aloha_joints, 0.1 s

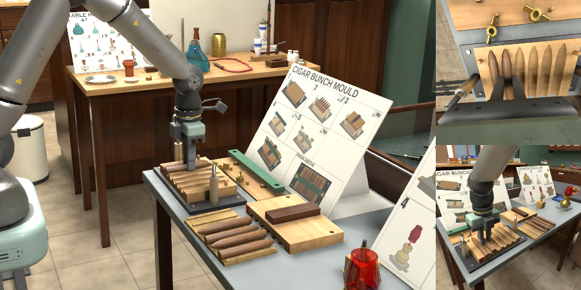R joints -7 26 -1 110 1 44 5, 514 51 50, 0 0 -100, 0 -100 0, 17. Torso joints 435. Camera 42 -1221 612, 37 86 -35, 92 -40 0
[-0.126, 0.460, -0.026, 1.923, 0.021, 0.761, 0.088, 0.16, 0.435]

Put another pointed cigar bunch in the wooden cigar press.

[-0.127, 0.459, -0.026, 1.924, 0.021, 0.761, 0.089, 0.10, 0.435]
